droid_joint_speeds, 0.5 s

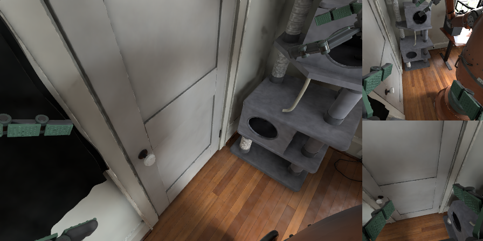R joints -13 61 76 132 -99 97 4, 358 -514 1214, 82 -12 -55, -2 -98 18, 138. L joints 59 49 -19 101 -62 88 -56, 454 55 1221, -19 -81 -56, -90 37 -22, 138. Torso joints 395. Camera 253 47 1456, 48 -47 -74, -74 -66 -7

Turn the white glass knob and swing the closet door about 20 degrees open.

[0.11, -0.50, -0.58, -0.03, -0.13, -0.48, -0.36, 0.00, 0.00, 0.00, 0.00, 0.00, 0.00, 0.00, 0.00, 0.00, 0.000]
